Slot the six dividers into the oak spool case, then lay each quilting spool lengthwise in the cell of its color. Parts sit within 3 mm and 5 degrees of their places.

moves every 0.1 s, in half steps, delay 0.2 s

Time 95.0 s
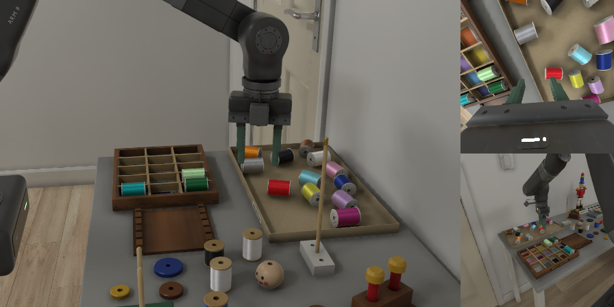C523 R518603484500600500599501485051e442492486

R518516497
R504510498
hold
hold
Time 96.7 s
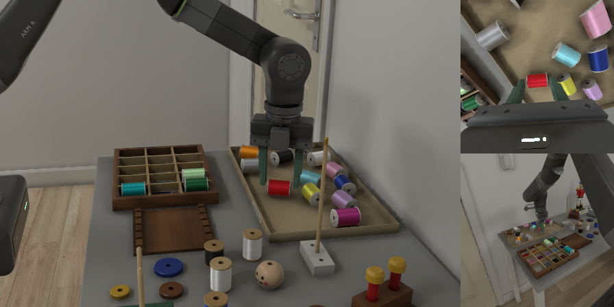C523 R524613483500600500598500480051e450499487

hold
hold
hold
R498486500
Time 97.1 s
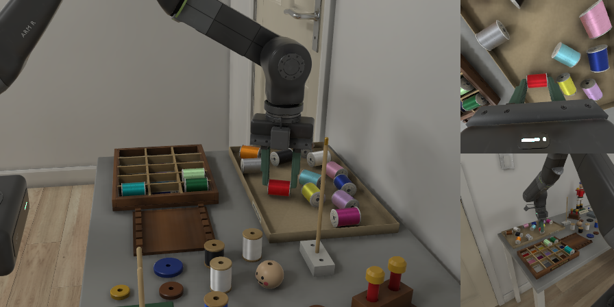C523 R524613483500600500598500480042e450499487

R498472500
R498458500
R496452502500498500500
R484454516500496500500
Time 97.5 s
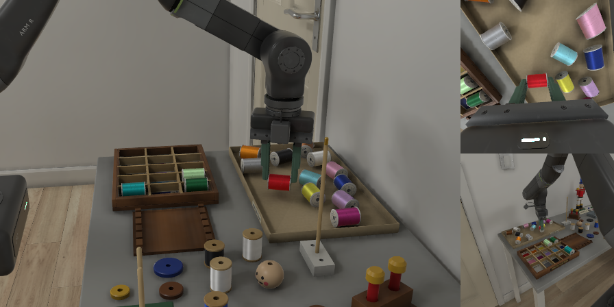C523 R524608483500600500598500480042e447496486

R465460531500492500500
R445470548500488500500
R430478560500484500500
R422484568500484500500
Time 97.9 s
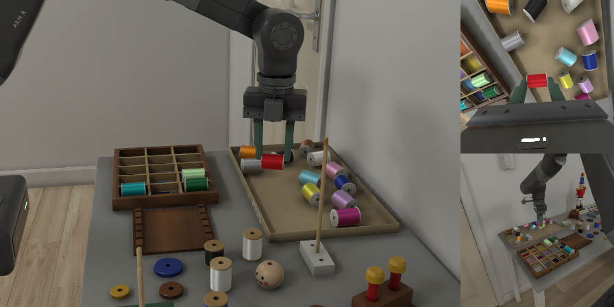C523 R517600489500600500599500486042e439490489

R422488570500484502500
R422494570500482502500
R422498568500482500500
R422500568500482500500
